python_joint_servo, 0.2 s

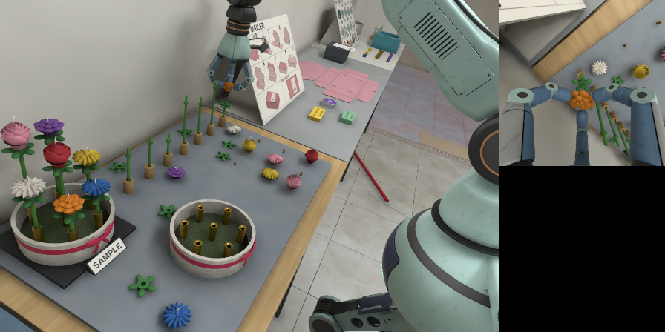R joints 20 45 63 4 64 -135, 582 -214 134, 0 0 -100, -40 92 0, 33, tips 0 -25 132, 21 12 131, -21 12 132. Torso joints 249. Base. Camera 186 638 512, 26 -79 -55, -89 -42 18
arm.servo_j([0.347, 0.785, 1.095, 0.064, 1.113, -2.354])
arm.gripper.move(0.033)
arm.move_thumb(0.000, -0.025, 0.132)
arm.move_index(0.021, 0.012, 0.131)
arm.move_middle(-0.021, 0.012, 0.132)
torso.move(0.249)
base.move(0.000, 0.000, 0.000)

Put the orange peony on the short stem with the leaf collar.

arm.servo_j([0.346, 0.784, 1.099, 0.064, 1.108, -2.354])
arm.gripper.move(0.018)
arm.move_thumb(0.000, -0.018, 0.128)
arm.move_index(0.011, 0.006, 0.126)
arm.move_middle(-0.010, 0.009, 0.127)
